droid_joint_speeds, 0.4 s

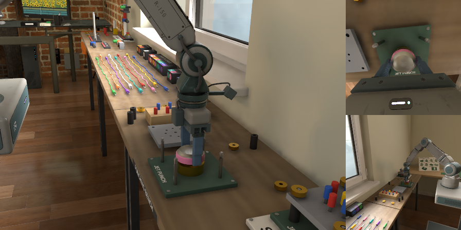R joints 30 49 13 97 -18 36 -8, 566 -189 58, 0 0 -100, 3 -100 0, 70. Torso joints 528. Base. Camera 327 -883 428, 25 90 -35, 96 -26 2

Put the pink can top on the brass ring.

[-0.03, 0.01, -0.04, 0.00, 0.04, -0.02, 0.11, 0.39, 0.000, 0.000, 0.000, 0.000]
